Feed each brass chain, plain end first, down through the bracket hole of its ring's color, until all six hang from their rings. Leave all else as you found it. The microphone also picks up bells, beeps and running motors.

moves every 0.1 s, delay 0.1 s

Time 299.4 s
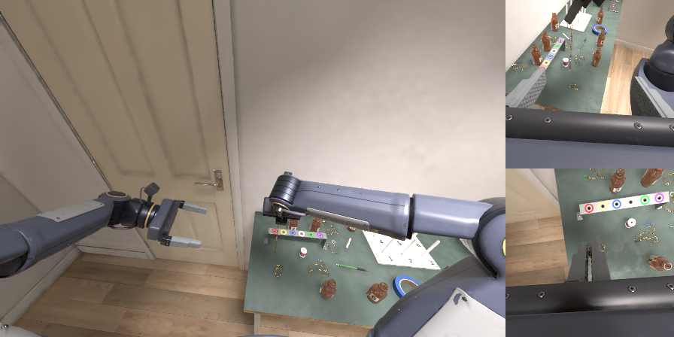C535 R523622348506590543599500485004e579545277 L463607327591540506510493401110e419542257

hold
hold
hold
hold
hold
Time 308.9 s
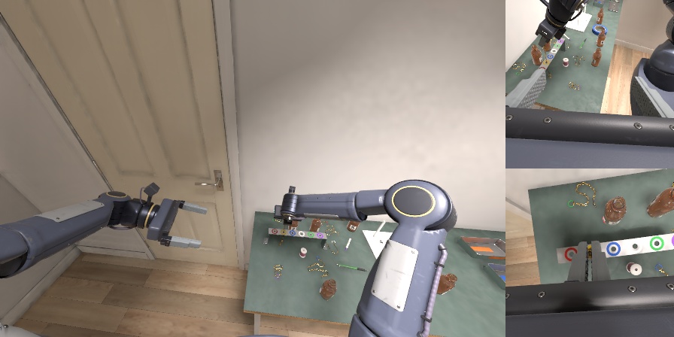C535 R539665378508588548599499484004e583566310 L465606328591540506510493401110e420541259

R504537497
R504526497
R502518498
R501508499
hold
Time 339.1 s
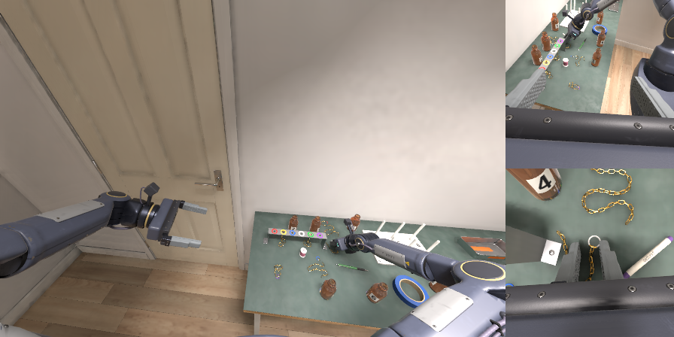C535 R607703374487585551597500523024e626602286 L465605328591540506509493401110e420540259

R500502499
R499500499
R499499499500500500476
hold
hold
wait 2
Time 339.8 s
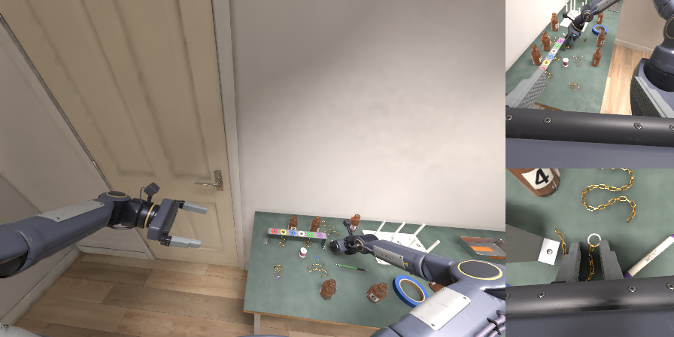C535 R607704374487585551597500523019e626602286 L465605328591540506509493401110e420540259

hold
hold
hold
hold
R499491500
R498481500
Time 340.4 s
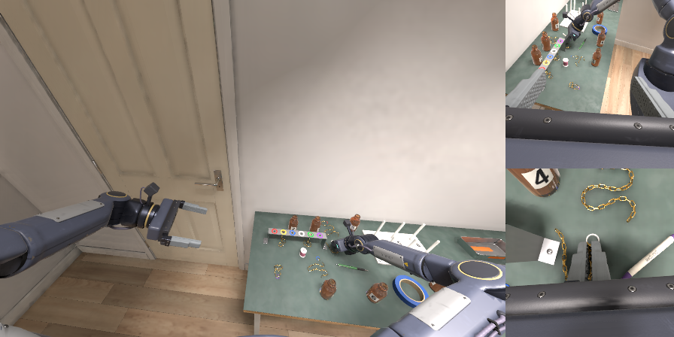C535 R606703374487585551597500523004e626602286 L465605328591540506509493401110e420540259

R494467502500503499500
R491457504500506500500
R488451506499510500500
R488454505499512500500
R490458505499512500500
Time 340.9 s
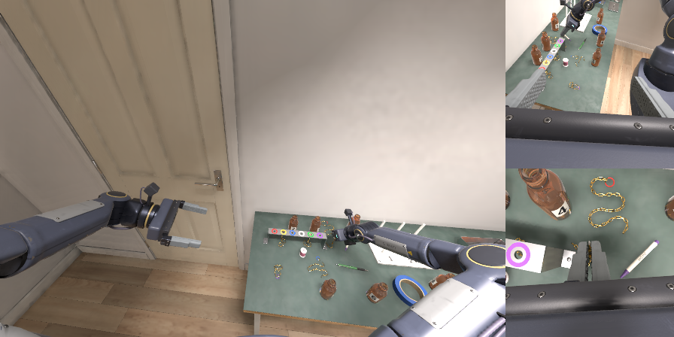C535 R602683377494585552599500511004e618582288 L465605328591540506509493401110e420540259

R493462503499511500500
R497466501499511500500
R499465500500511500500
R501458500500513500500
R501449499499514500500
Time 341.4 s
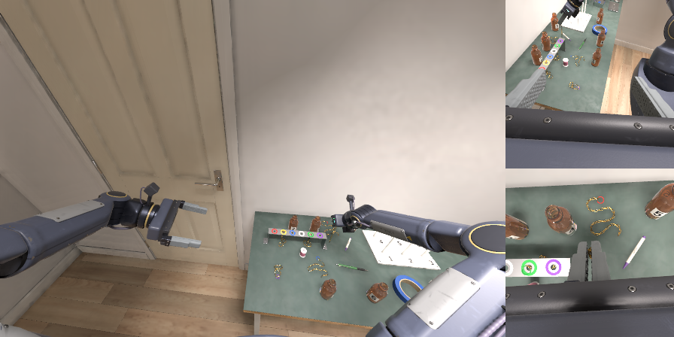C535 R601664378505586551599500490004e608566286 L465605328591540506509493401110e420540259

R501447499499515500500
R501449499499515500500
R500460499499512500500
R501470499499509500500
R501484499500505500500
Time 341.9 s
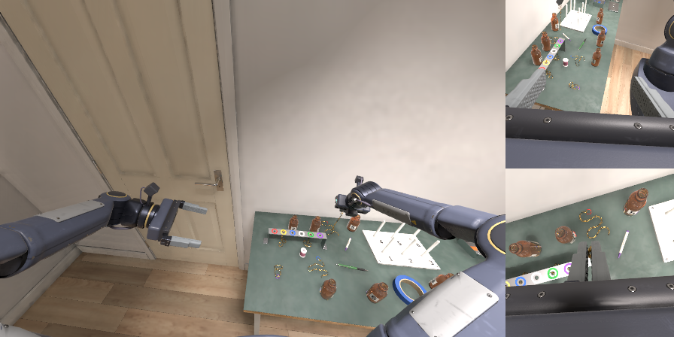C535 R599643377516587547595500468004e598558280 L463607327591540506510493401110e419542257

hold
hold
hold
hold
hold
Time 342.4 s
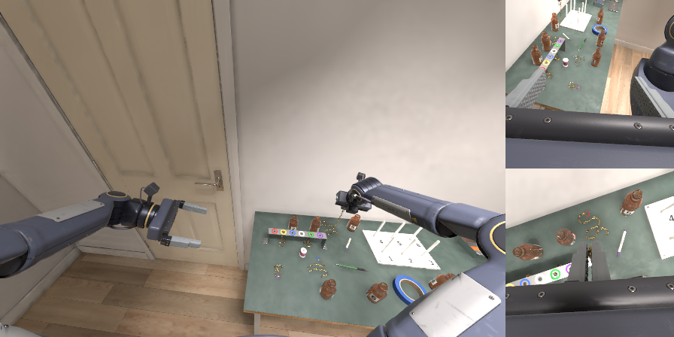C535 R602640378517587547594500466004e599555280 L465605328591540506509493401110e420540259

hold
hold
hold
hold
hold
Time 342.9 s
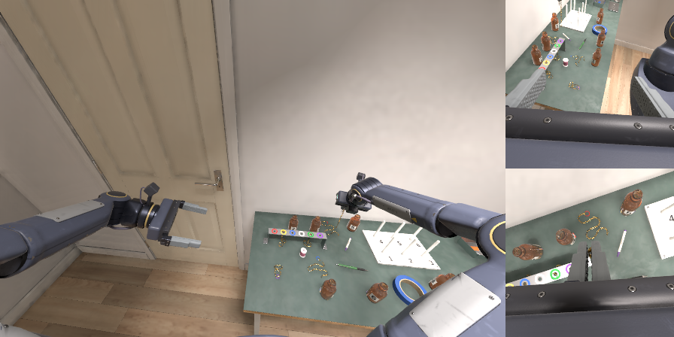C535 R602640378517587547594500466004e599555280 L465605328591540506509493401110e420540259

hold
hold
hold
hold
hold
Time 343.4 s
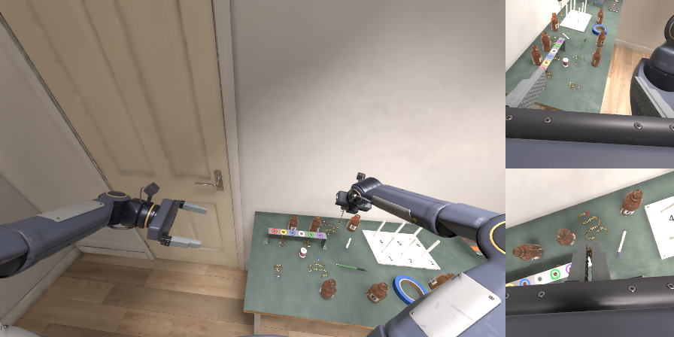C535 R602640378517587547594500466004e599555280 L465605328591540506509493401110e420540259

hold
hold
hold
hold
hold
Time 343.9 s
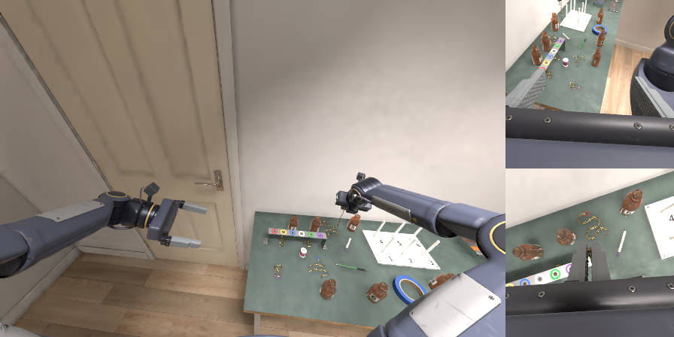C535 R602640378517587547594500466004e599555280 L465605328591540506509493401110e420540259

hold
R497499499
R494500499
R488501498
R481501498
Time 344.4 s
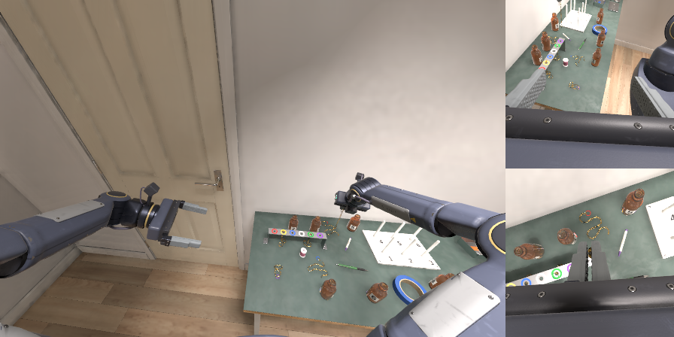C535 R599640378517587547594500466004e599555280 L465605328591540506509493401110e420540259

R470502498499500500500
R461503499
R453505499499500500500
R450506498
R451506498499500500500
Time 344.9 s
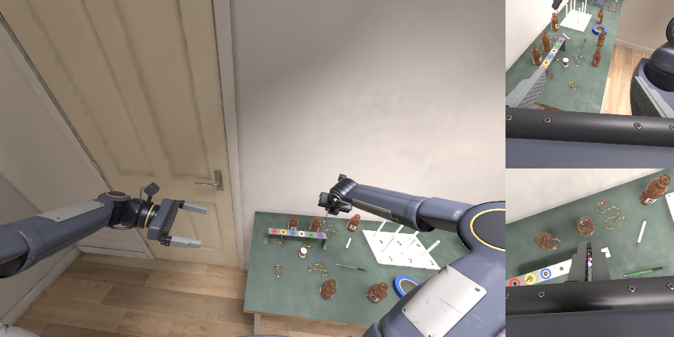C535 R579644378517587546594500466004e594555286 L465606328591540506510493401110e420541259

R456504498
R465503498
R476502498
R485501499
R492501499
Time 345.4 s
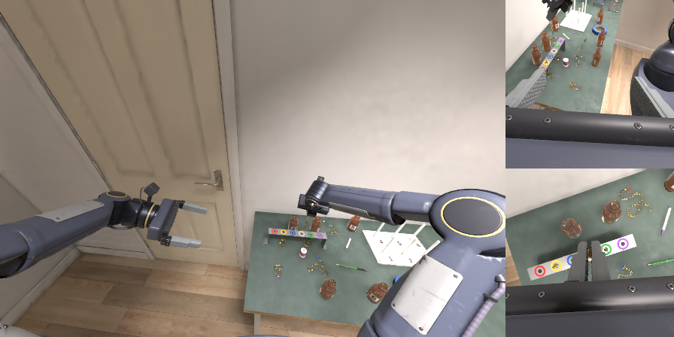C535 R563646377517587545594499466004e589556293 L465606328591540506510493401110e420541259

R496500499
hold
hold
hold
hold
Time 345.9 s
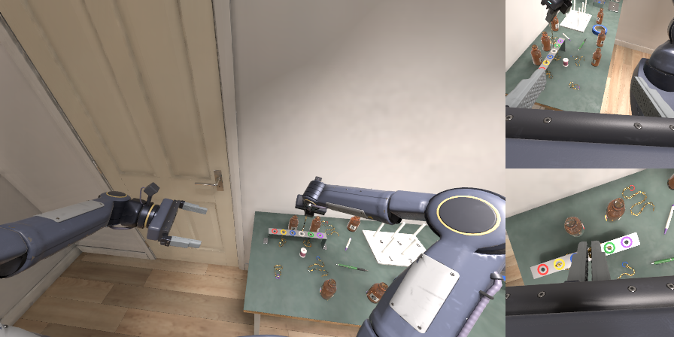C535 R562646377517588545594499466004e589556293 L465606328591540506510493401110e420541259

hold
hold
hold
hold
hold
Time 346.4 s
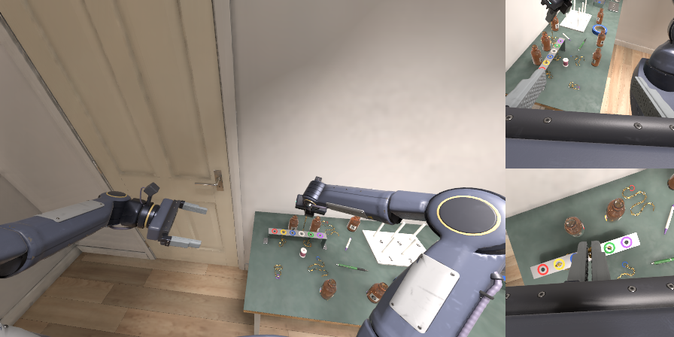C535 R562646377517588545594499466004e589556293 L465606328591540506510493401110e420541259

hold
hold
hold
hold
hold
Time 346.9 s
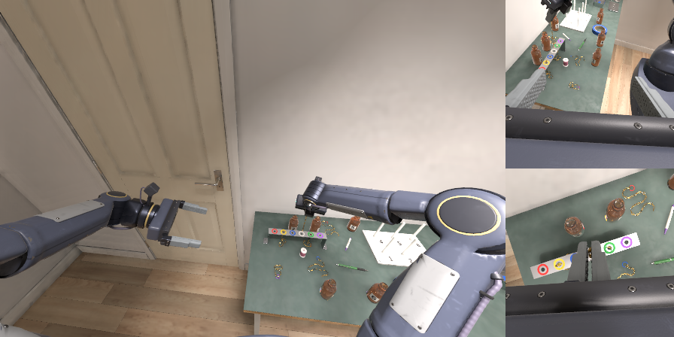C535 R562646377517588545594499466004e589556293 L465606328591540506510493401110e420541259

hold
hold
hold
hold
hold
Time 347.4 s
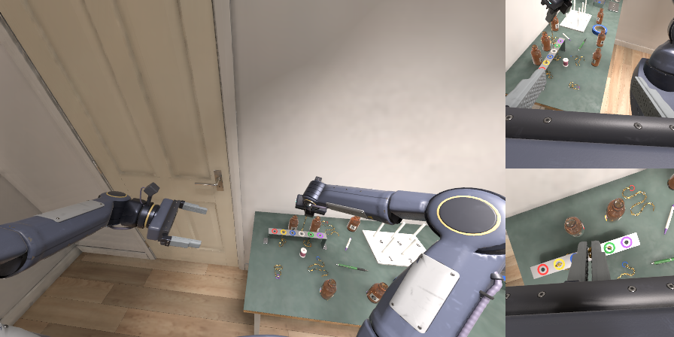C535 R562646377517588545594499466004e589556293 L465606328591540506510493401110e420541259

hold
hold
hold
hold
hold
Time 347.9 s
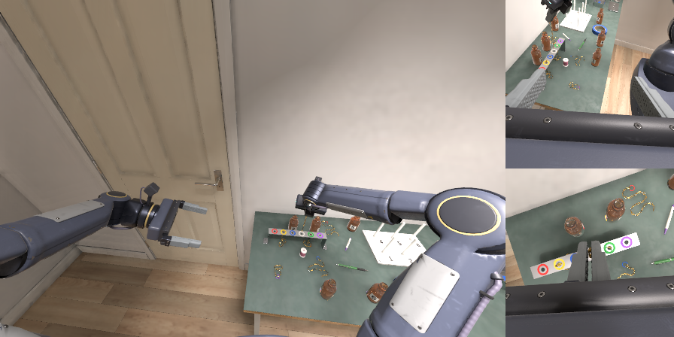C535 R562646377517588545594499466004e589556293 L465606328591540506510493401110e420541259

hold
hold
hold
hold
hold
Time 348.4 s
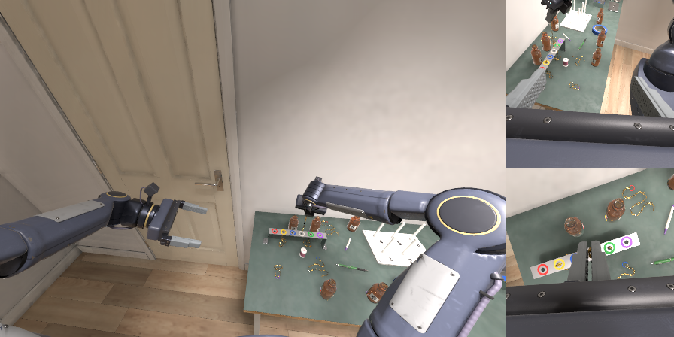C535 R562646377517588545594499466004e589556293 L465606328591540506510493401110e420541259

hold
hold
hold
hold
hold
hold
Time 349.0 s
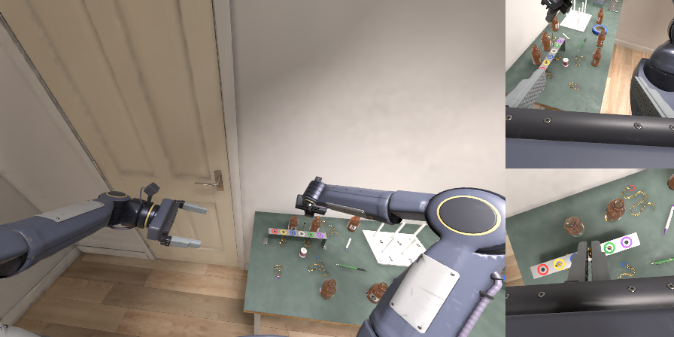C535 R562646377517588545594499466004e589556293 L465606328591540506510493401110e420541259

hold
R499500498
hold
R499501498
R500502498
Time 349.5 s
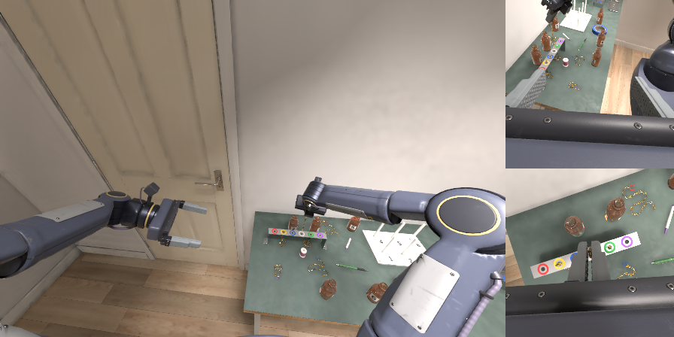C535 R562647377517588545594499466004e589556293 L465606328591540506510493401110e420541259

R500504498
R500505498
R500506499
R500508499e504506506
R500510499
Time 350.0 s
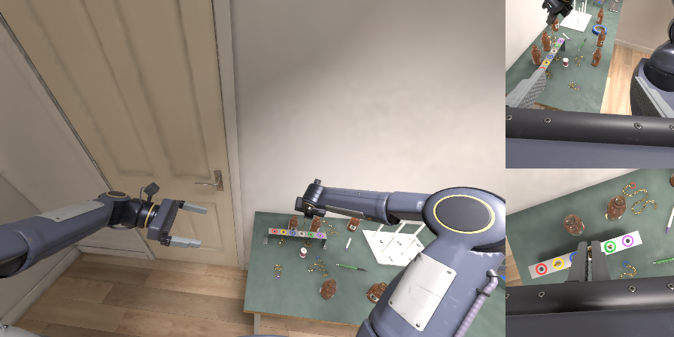C535 R562650377517588545594499466004e589557295 L465606328591540506510493401110e420541259

R500513499
R500514499
R499516499
R500515499
R500509499
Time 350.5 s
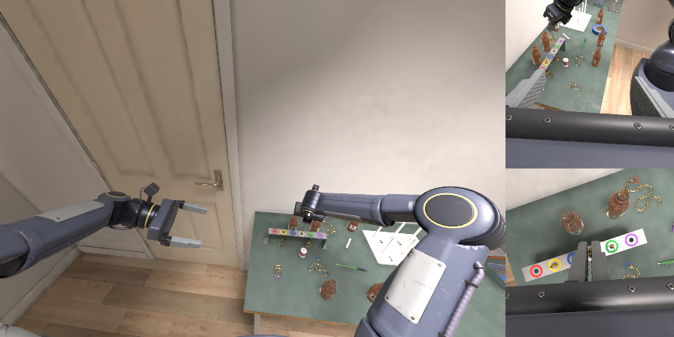C535 R562658377517588545594499466004e590561299 L465606328591540506510493401110e420541259

hold
hold
hold
hold
hold
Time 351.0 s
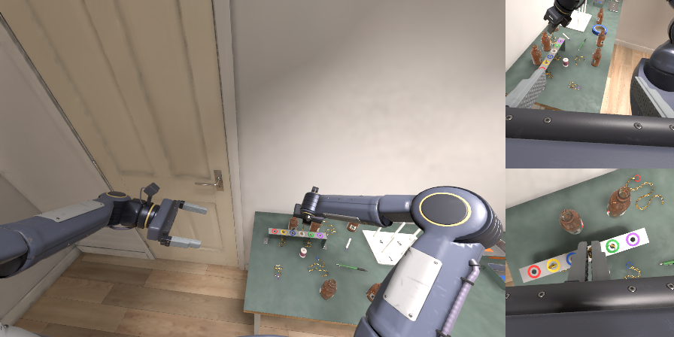C535 R562659377517588545594499466004e590561299 L465606328591540506510493401110e420541259

hold
hold
hold
R500505499
R500512499
R500522498
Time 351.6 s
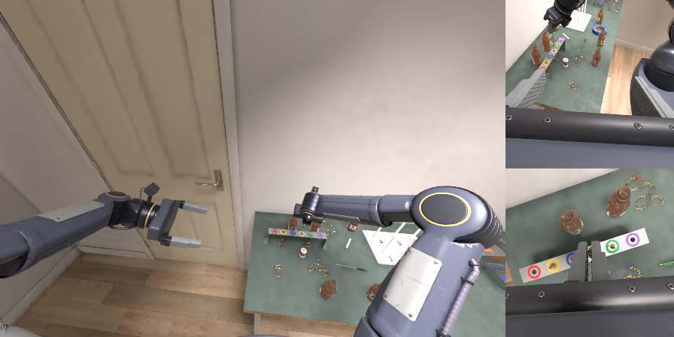C535 R562660377517588545594499466004e590562301 L465606328591540506510493401110e420541259

R501528498
R502532496
R502532494
R502525494
R501517496
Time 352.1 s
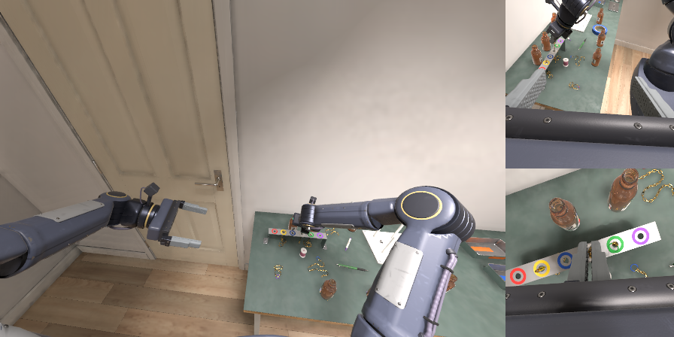C535 R562675375517588545594499466004e590569308 L465606328591540506510493401110e420541259

R501508498
hold
hold
hold
hold
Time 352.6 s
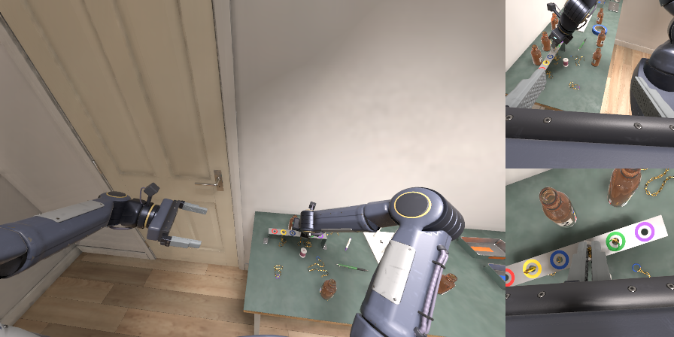C535 R563678375517588545594499466004e590570309 L465606328591540506510493401110e420541259

hold
R500499500
hold
R500499500
hold
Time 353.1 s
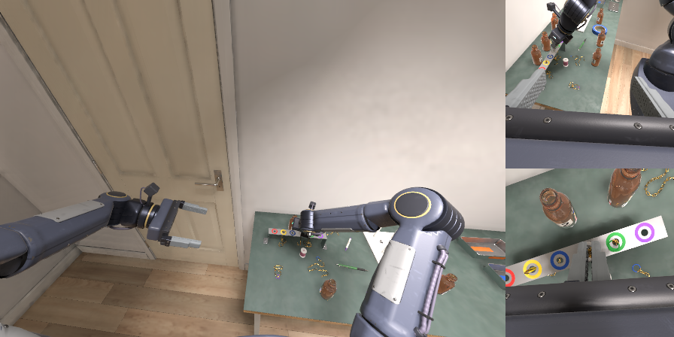C535 R563678375517588545594499466004e590570309 L465606328591540506510493401110e420541259

hold
hold
hold
hold
hold
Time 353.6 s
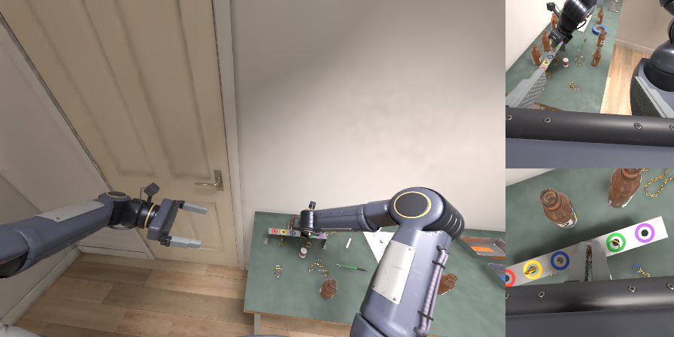C535 R563678375517588545594499466004e590570309 L465606328591540506510493401110e420541259

hold
hold
hold
hold
hold
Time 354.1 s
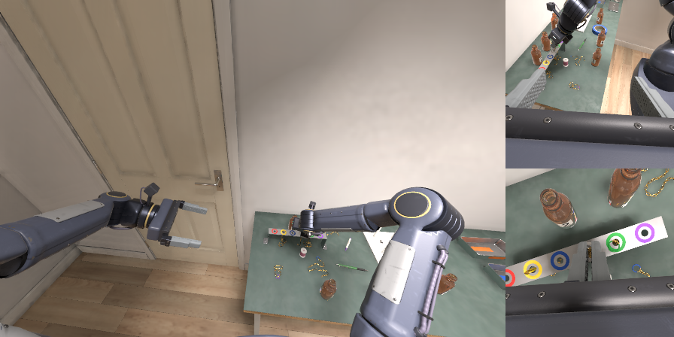C535 R563678375517588545594499466004e590570309 L465606328591540506510493401110e420541259

hold
hold
R500499499500500500520
hold
hold
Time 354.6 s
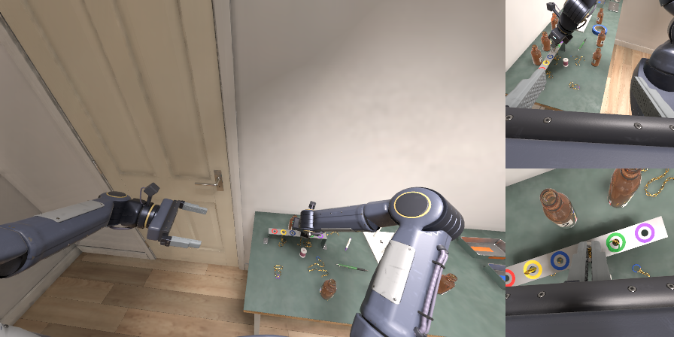C535 R563678375517588545594499466004e590570309 L465606328591540506510493401110e420541259

hold
hold
hold
R500498499
R503492501500496500500
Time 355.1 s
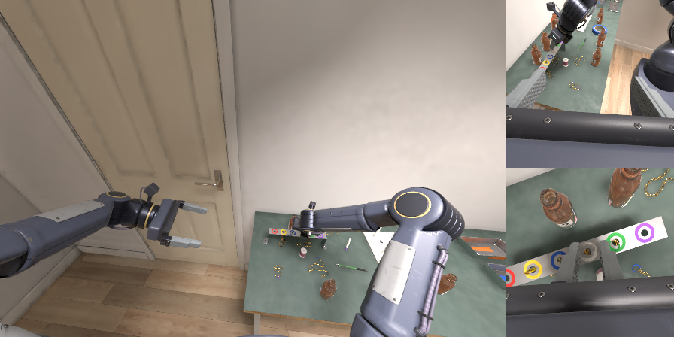C535 R563678375517588545594499466024e590570309 L465606328591540506510493401110e420541259

R507484505499491501494
R518479513499485501500
R527478520500480500500
R535482527502477500500e533513481
R541486532504474500500e549534481
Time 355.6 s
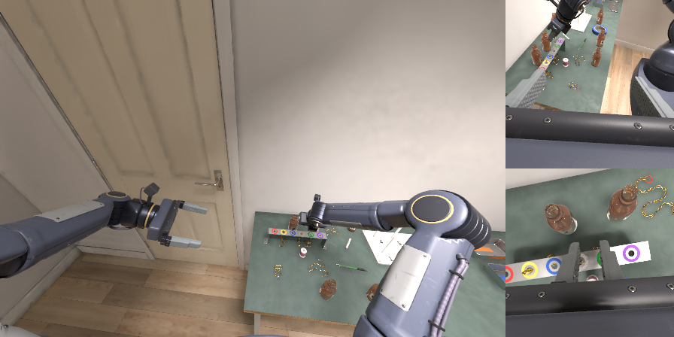C535 R569670381505588547599500489018e597569299 L463607327591540506510493401110e419542257

R543494533507473501500e553549483
R543499533510473501500e550559484
R539507532514474503500
R534515529515475505500
R530527524514480505500
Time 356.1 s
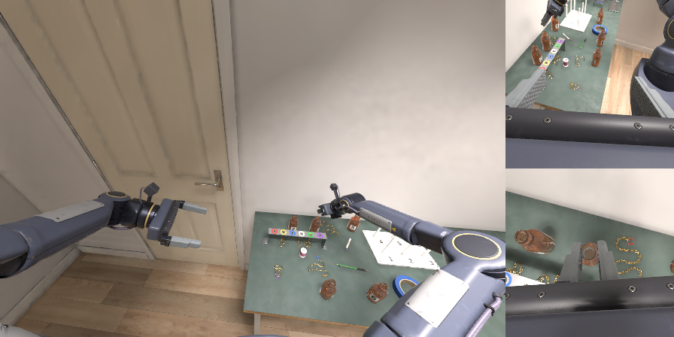C535 R592668399479579557594501533018e623600292 L465605328591540506509493401110e420540259

R524537518511485504500
R514546511507491502500
R505548505504496500500
R501544501
R499532500
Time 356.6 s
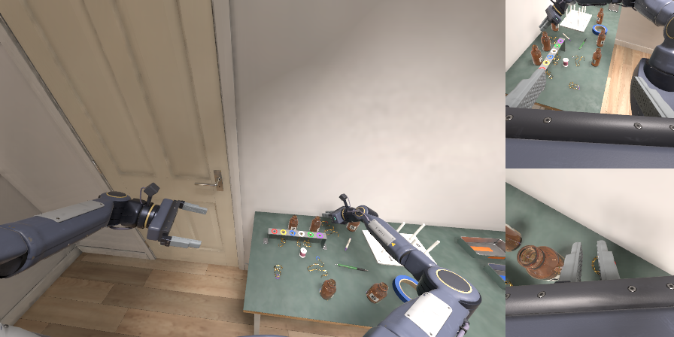C535 R601689406463570562586501551018e623630293 L465605328591540506510493401110e420540259

R499518499
R499506499500500500500
hold
hold
hold
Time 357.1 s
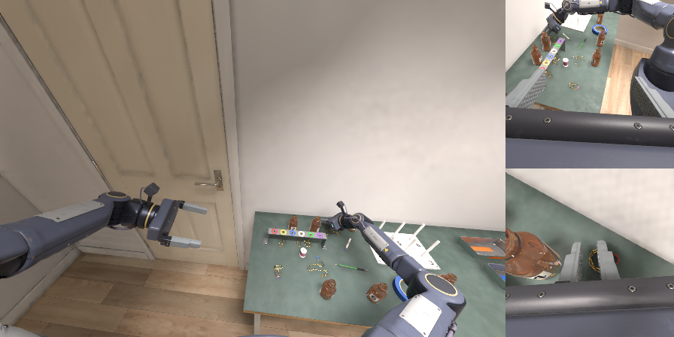C535 R601696406463570562586500551018e623634294 L465605328591540506509493401110e420540259

hold
hold
R498498499
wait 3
R499505500
R499512500
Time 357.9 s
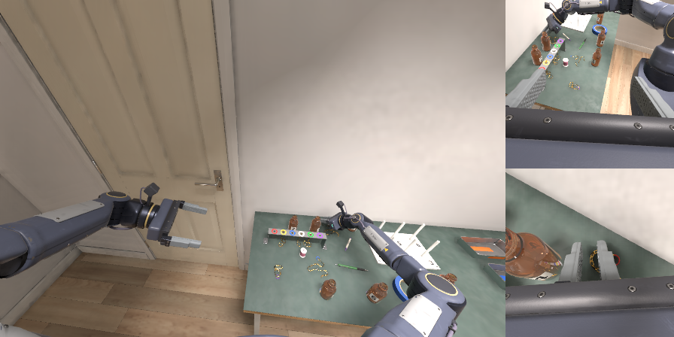C535 R601697406463570562586500551018e623634294 L465605328591540506509493401110e420540259

R499517499
R499516499
R499511499
R499506499
hold
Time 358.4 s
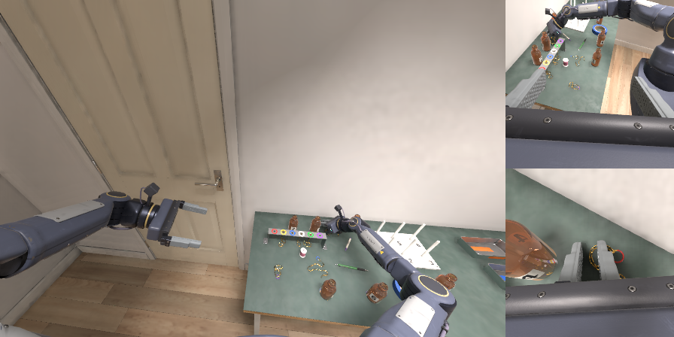C535 R600704406463570562586500551018e621639295 L465605328591540506509493401110e420540259

hold
hold
R500499499500500500482
hold
hold
hold
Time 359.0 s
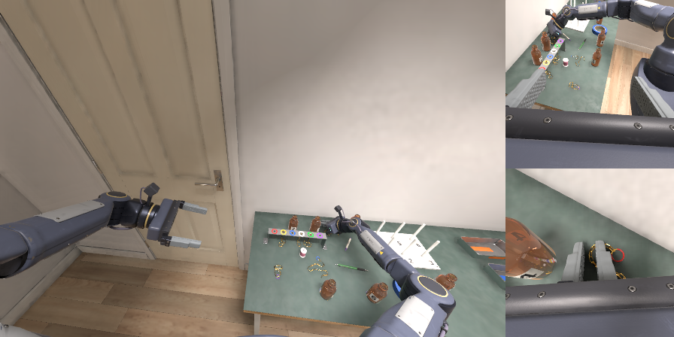C535 R601704406463570562586500551004e621639294 L465605328591540506509493401110e420540259

hold
hold
R499494499
R500485498
R502472496
R504461493
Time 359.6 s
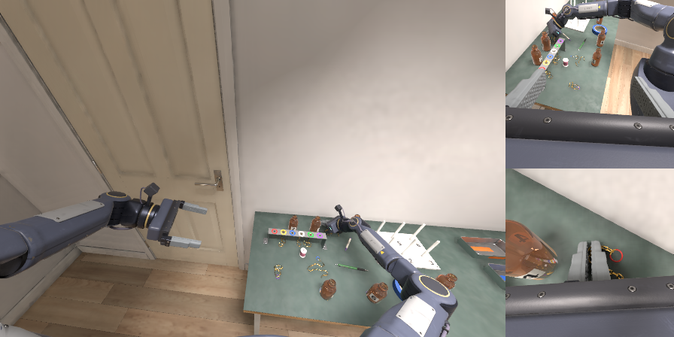C535 R601700405463570562586500551004e622636293 L465605328591540506509493401110e420540259

R508452489499504499500
R512450485498511499500
R515449482497516498500
R516451480496517498500e502430484
R516450480496518499500
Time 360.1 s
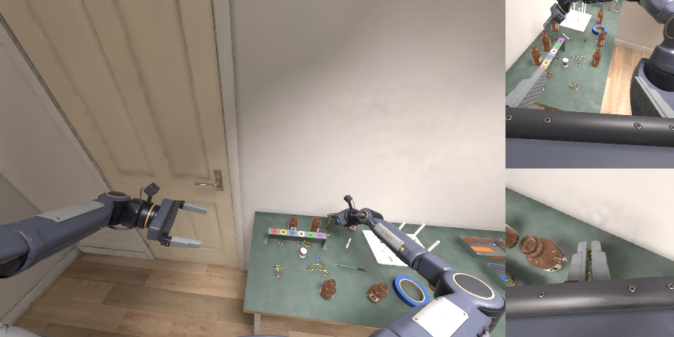C535 R607676399476572565593500536004e627608285 L465605328591540506509493401110e420540259

R516450480495518499500
R515450482495517499500
R512452485496516500500
R509457488496515500500
R506462492497513500500
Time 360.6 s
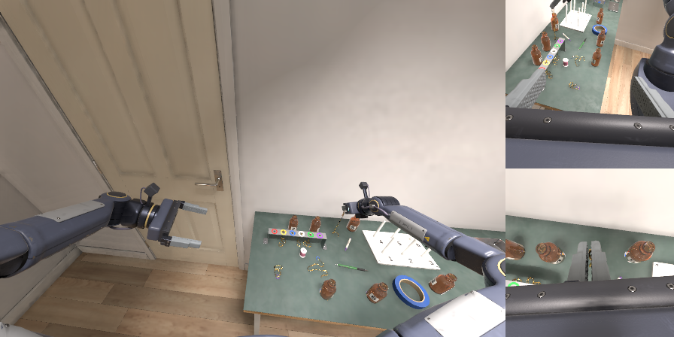C535 R614652390496577563600500506004e620578279 L465605328591540506509493401110e420540259

R503465495497511500500
R502465498497511500500
R501461499497513500500
R500453499497515500500
R501447499496517501500
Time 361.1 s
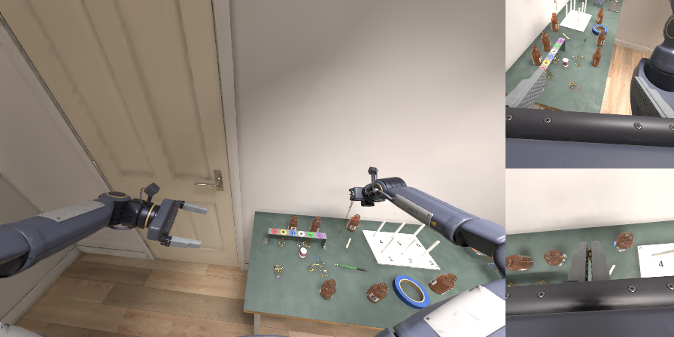C535 R616633389510581558599500483004e610565278 L465605328591540506509493401110e420540259

R501449499496516501500
R501455499496514501500
R501465498497511500500
R500478498499507500500
hold
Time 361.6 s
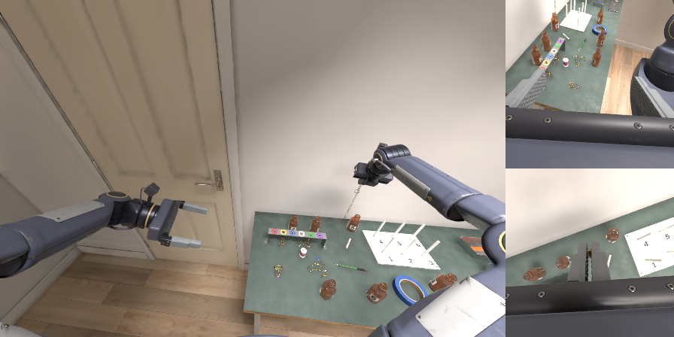C535 R617611388521584549592500460004e603559281 L465605328591540506509493401110e420540259

R500497499500501500500
hold
hold
hold
hold
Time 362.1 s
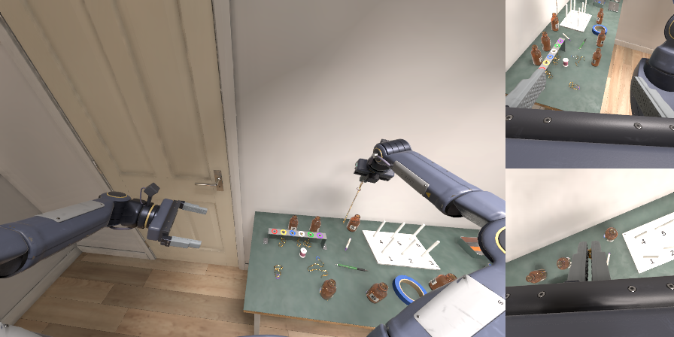C535 R617610388522584549591500459004e603558281 L465605328591540506509493401110e420540259

hold
hold
hold
hold
hold
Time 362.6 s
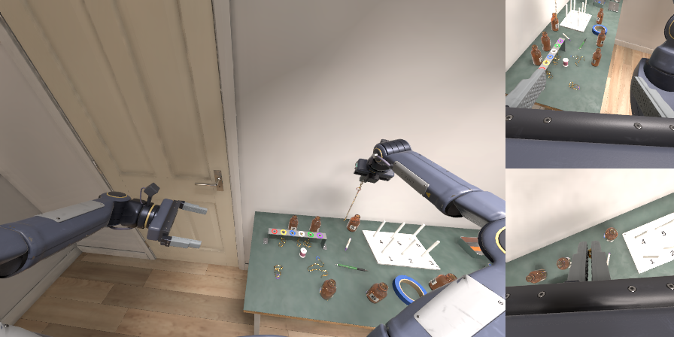C535 R617610388522584549591500459004e603559281 L465605328591540506509493401110e420540259

hold
hold
hold
hold
hold
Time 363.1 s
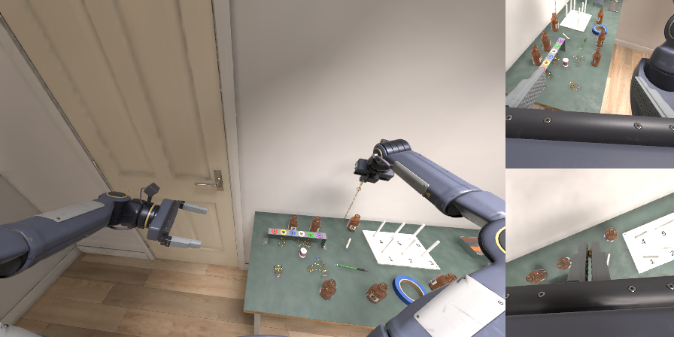C535 R617610388522584549591500459004e603559281 L465605328591540506509493401110e420540259

hold
hold
hold
hold
hold
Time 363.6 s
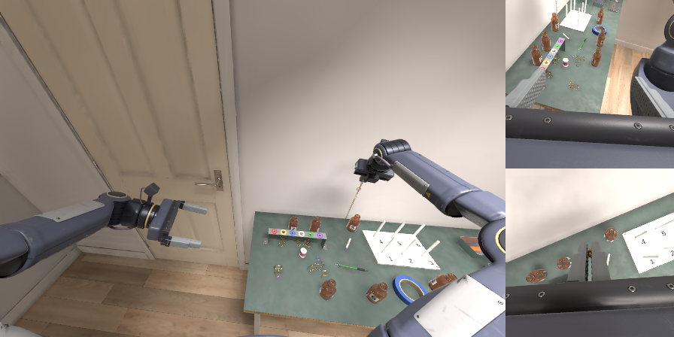C535 R617610388522584549591500459004e603559281 L465605328591540506509493401110e420540259

hold
hold
hold
hold
hold
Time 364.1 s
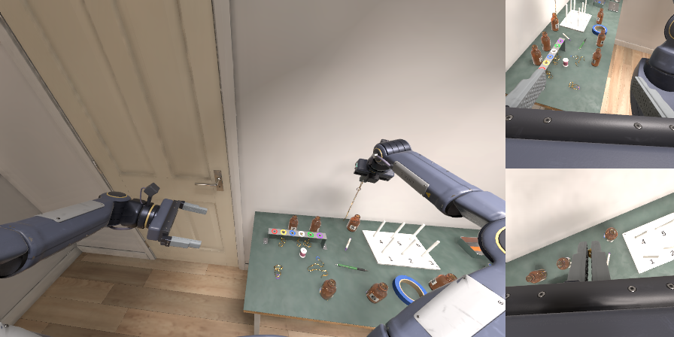C535 R617610388522584549591500459004e603559281 L465605328591540506509493401110e420540259

hold
hold
hold
hold
hold
